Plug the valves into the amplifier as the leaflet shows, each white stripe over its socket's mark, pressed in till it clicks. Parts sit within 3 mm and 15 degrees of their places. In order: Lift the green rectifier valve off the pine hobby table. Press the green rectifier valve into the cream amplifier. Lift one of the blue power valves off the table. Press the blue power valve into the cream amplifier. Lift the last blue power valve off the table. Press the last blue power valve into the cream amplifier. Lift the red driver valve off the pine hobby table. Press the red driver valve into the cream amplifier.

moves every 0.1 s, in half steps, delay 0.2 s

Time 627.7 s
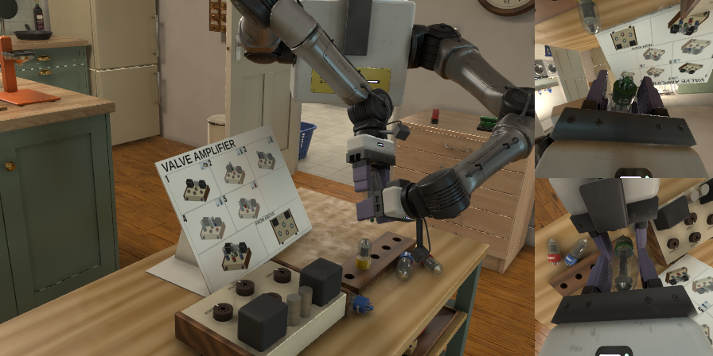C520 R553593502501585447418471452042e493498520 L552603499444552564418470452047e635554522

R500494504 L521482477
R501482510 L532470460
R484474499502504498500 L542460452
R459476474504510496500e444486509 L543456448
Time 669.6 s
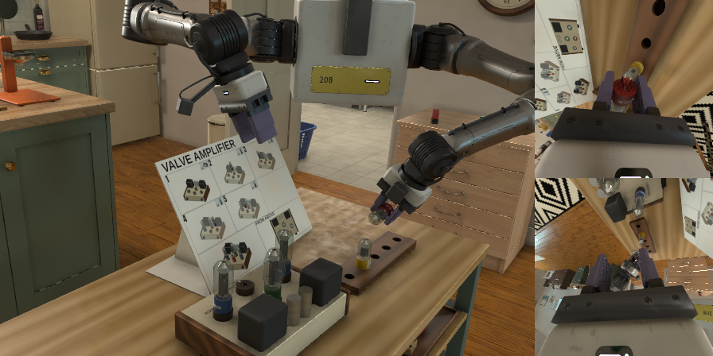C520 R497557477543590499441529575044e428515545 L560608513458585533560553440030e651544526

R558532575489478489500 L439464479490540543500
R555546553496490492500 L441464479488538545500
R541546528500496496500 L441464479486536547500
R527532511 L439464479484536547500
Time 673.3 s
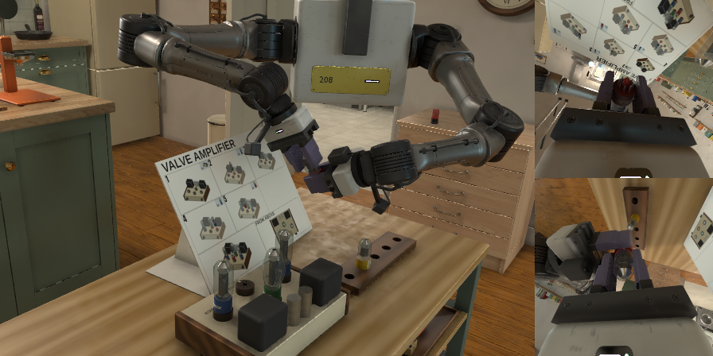C520 R520577497553585500430544556027e429524543 L522585499428541556452529417030e620563523

hold
hold
hold
hold
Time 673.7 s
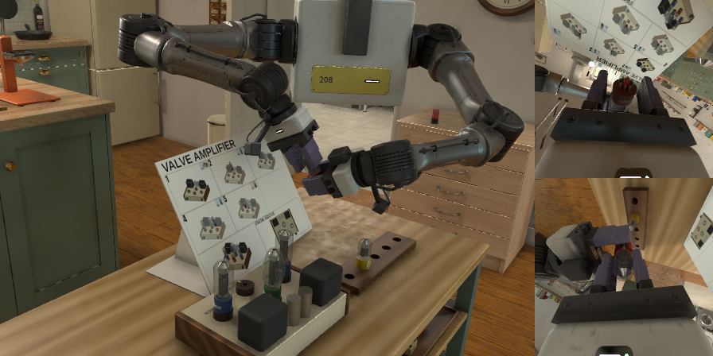C520 R520577497553585500430544556027e429524543 L522585499428541556452530417047e620563523

L504498496
L512494491
R498494500 L527484479
R490482501 L542476466
R480480491502504502500 L554470457
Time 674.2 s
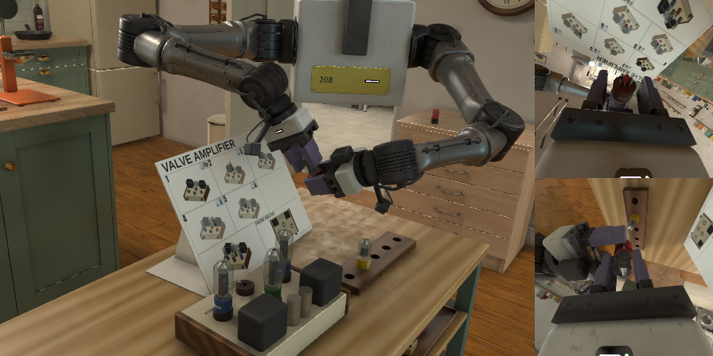C520 R520577497553585500430544556027e429524543 L524584497428541557452529418047e621562523

R467490478506510506500 L556468453e522472493
R460504466512520509500 L546472462e516476493
R458514462521534515500 L533482474e510484495
R460522460525546519500 L517490487e506490498
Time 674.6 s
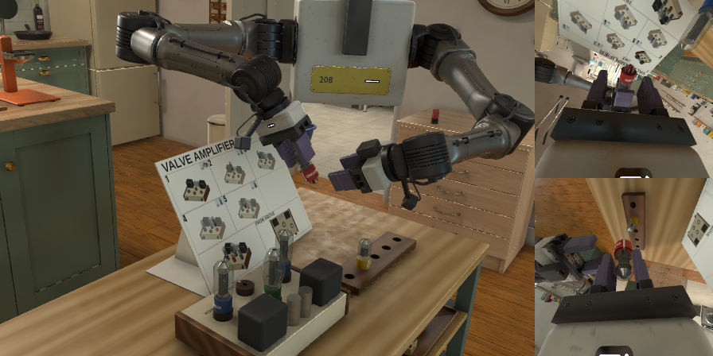C520 R513575493550587500433539563027e427523544 L536577489428541556452529417047e625558522

R462526460523552521500 L506496496
R462528460523554523500e521486481
R464528460521556523500e527484477
R464528458519558523500e529484476
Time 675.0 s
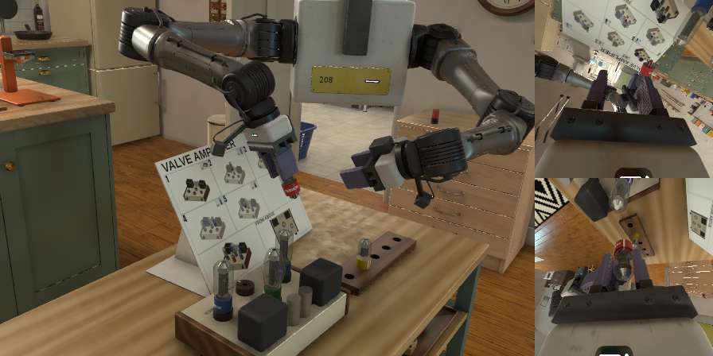C520 R505580485536593500457516589027e431520541 L538576487428541556452530417047e626556521

R464530460517558521500e529492476
R466530462513558521500e529496476
R466532464511558523500e531496476
R468536466509560524500e535498474
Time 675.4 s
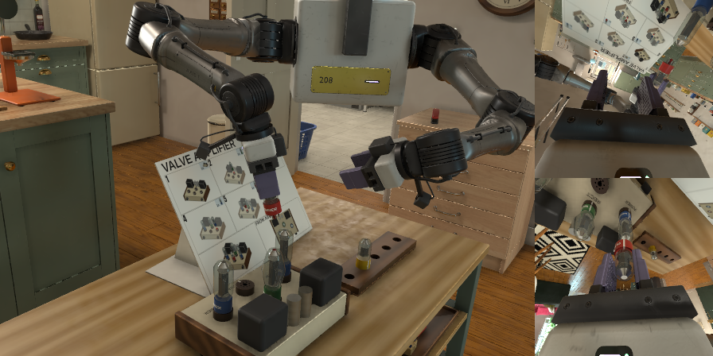C520 R497587476521598500498501600027e437518536 L538576487428541557452530418047e626556521

R470540467507558522500e537500474
R474544471505550520500e535508476
R479548477501540516500
R485550485501526510500
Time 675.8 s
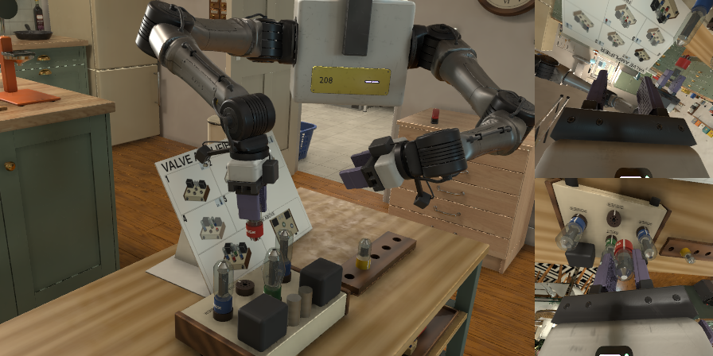C520 R491595469505600501539498592027e445519530 L538576487428541557452530418047e626556521

R494550494
R498540498
R500528500
R500514500
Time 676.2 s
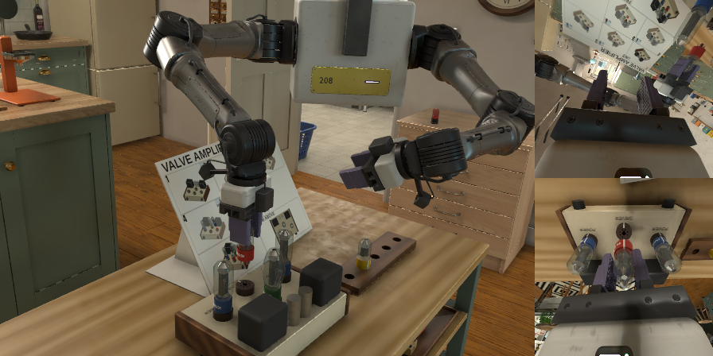C520 R489605467500600501549499587027e448524528 L538576487428541557452530418047e626556521

hold
R500500500
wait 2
R502510500
R502520500
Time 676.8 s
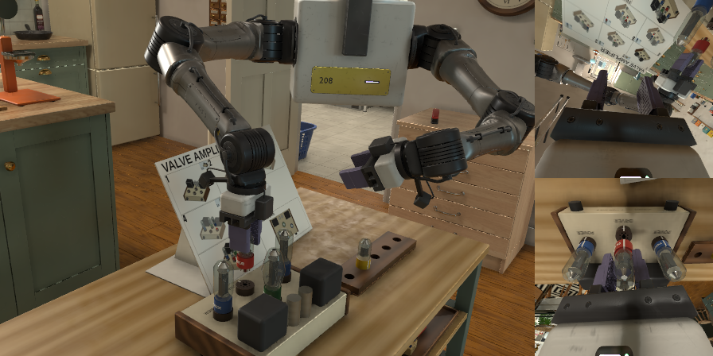C520 R489607467500600501549499587027e448525528 L538576487428541556452530417047e626556521

R502524500498500498500
R500524500
R498520500
R500516500e508506494
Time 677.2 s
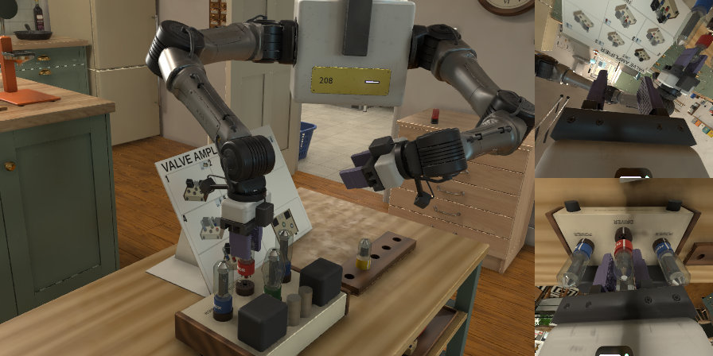C520 R489612467501600500549500587027e449528528 L538576487428541556452530418047e626556521

R500514500e508500496
R500512500e504504498
R500512498
R500512500
